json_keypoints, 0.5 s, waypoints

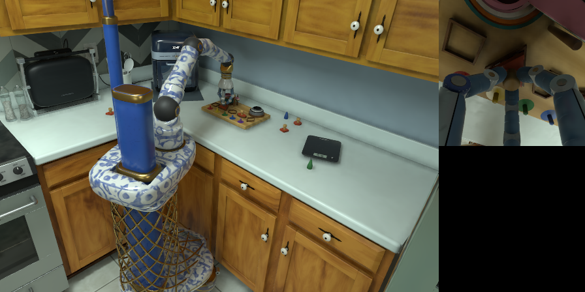R 620 -48 70, -1 0 -100, -36 -93 0, 16, tips 0 -16 146, 13 8 146, -14 8 147. Base. Camera -1049 -700 795, 81 32 -50, 40 -92 4
{"arm": {"points": [621.7, -48.5, 189.6, 626.8, -31.6, 69.6, 613.8, -64.7, 69.7], "thumb": [0.0, -15.8, 146.2], "index": [13.1, 7.5, 146.4], "middle": [-14.2, 8.2, 146.6]}, "base": [0.0, 0.0, 0.000]}

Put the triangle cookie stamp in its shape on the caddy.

{"arm": {"points": [621.9, -48.3, 181.5, 624.3, -38.5, 61.5, 616.8, -57.5, 61.5], "thumb": [0.0, -8.7, 142.5], "index": [3.4, 2.1, 141.4], "middle": [-3.5, 1.4, 140.9]}, "base": [-0.1, 0.0, 0.000]}
